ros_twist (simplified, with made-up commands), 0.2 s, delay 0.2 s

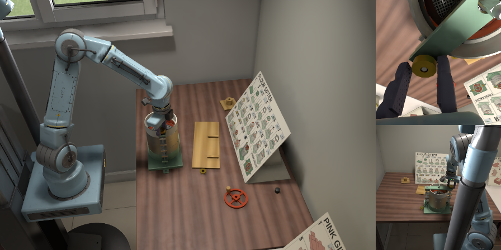R 460 95 219, 0 0 -100, 58 82 0, 34. Camera 468 -950 1153, 6 74 -67, 99 -12 -4

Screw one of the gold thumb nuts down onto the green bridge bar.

twist: {linear: {x: -0.033, y: -0.001, z: -0.002}, angular: {x: 0.00, y: 0.00, z: 2.18}}
gripper: {position: 0.034}
